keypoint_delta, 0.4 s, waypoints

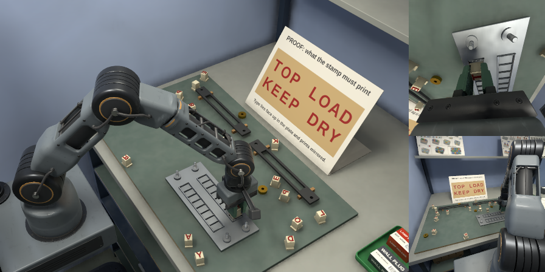R 81 1008 787, 0 100 0, -84 0 -54, 19. Base. Camera 1070, 0 69 73, 100 0 0

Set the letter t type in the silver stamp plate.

R500510500485500490515500510 B500500500
